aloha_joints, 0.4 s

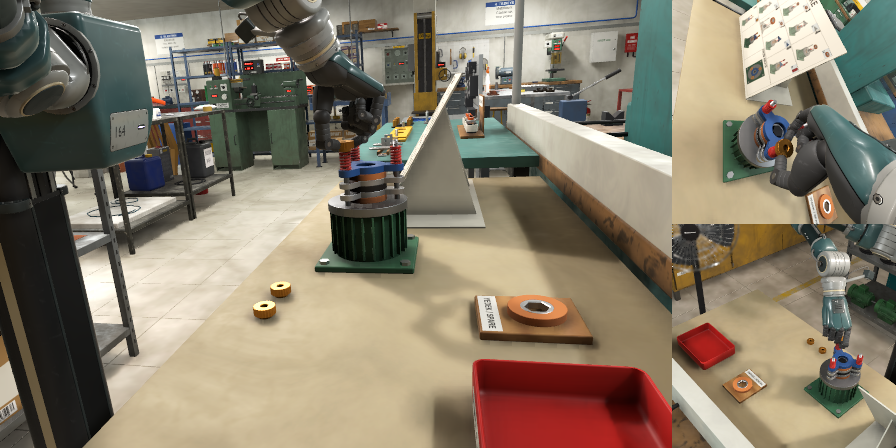R joints 126 57 -121 124 93 -45 21, 461 -91 170, 0 -1 -100, 69 72 -1, 12, tips 18 28 107, 18 64 108, 6 45 63, -10 43 56, -22 42 51. Torso joints 610. Base. Camera 484 -772 264, -6 96 -28, 100 5 -7
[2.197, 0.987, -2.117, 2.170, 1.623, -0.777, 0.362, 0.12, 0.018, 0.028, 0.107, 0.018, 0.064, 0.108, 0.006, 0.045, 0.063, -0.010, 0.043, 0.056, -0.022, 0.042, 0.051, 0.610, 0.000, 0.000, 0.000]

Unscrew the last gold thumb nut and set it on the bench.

[1.800, 0.972, -1.696, 1.912, 2.100, -1.069, -0.672, 0.00, 0.017, 0.032, 0.104, 0.019, 0.059, 0.106, 0.006, 0.044, 0.063, -0.010, 0.043, 0.056, -0.021, 0.041, 0.051, 0.610, 0.000, 0.000, 0.000]
